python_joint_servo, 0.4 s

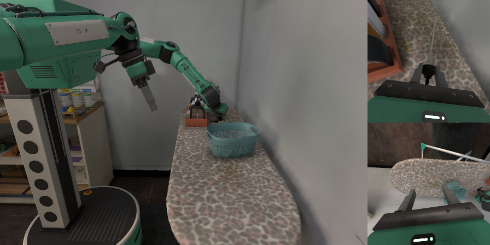R joints 65 73 -64 136 72 -83 47, 461 -299 1004, 33 8 -94, -25 97 0, 71. L joints 78 16 -114 65 51 -81 -54, 737 220 777, 34 58 -74, 87 -49 1, 31. Torso joints 648. Base. Camera 579 -910 1170, -4 94 -35, 100 4 -1
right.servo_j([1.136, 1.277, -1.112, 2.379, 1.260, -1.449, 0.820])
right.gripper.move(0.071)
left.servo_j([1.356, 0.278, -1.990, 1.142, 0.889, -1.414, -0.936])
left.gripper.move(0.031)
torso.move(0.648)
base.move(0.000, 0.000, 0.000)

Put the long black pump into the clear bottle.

right.servo_j([1.139, 1.277, -1.110, 2.379, 1.264, -1.452, 0.820])
left.servo_j([1.507, 0.418, -1.910, 1.383, 0.938, -1.539, -0.770])
left.gripper.move(0.022)
torso.move(0.647)
